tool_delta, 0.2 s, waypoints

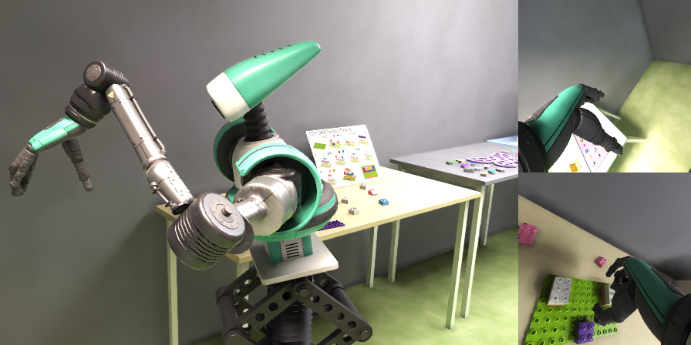R -72 606 2035, -1 100 1, -33 -2 94, 40, tips 15 9 116, 15 85 117, 6 43 74, -10 40 66, -22 39 59. L -372 263 905, 0 100 0, 99 0 17, 96, tips 15 12 123, 21 -106 124, 4 -106 125, -13 -107 122, -28 -104 102. Base. Camera 1428, 0 25 97, 100 -2 0

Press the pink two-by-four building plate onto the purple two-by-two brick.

R507497500500500504499t500501498i500499498m500500500r500500500l500500500 L500500500 B500500500
